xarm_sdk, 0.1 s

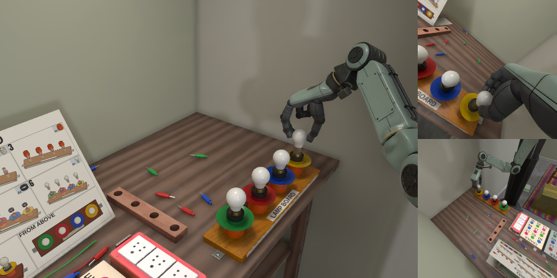R 373 -401 997, 0 0 -100, 96 -28 0, 36, tips 20 27 148, 31 83 150, 8 82 149, -13 51 68. Base. Camera 347 495 1447, 28 -83 -48, -95 -32 1
arm.set_servo_cartesian([372.9, -400.7, 997.3, 179.9, 0.0, 73.8])
arm.set_gripper_position(268)
arm.move_thumb(19.5, 27.0, 148.3)
arm.move_index(30.6, 82.6, 149.7)
arm.move_middle(8.4, 82.3, 149.4)
arm.move_ring(-13.3, 50.9, 68.1)
base.move(0.0, 0.0, 0.0)

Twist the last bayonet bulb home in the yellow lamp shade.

arm.set_servo_cartesian([372.9, -400.8, 994.2, 179.9, 0.0, 73.8])
arm.set_gripper_position(158)
arm.move_thumb(20.7, 44.2, 144.2)
arm.move_index(29.5, 73.2, 147.7)
arm.move_middle(8.2, 73.8, 146.5)
arm.move_ring(-13.3, 50.9, 68.0)
base.move(-0.1, 0.0, 0.0)
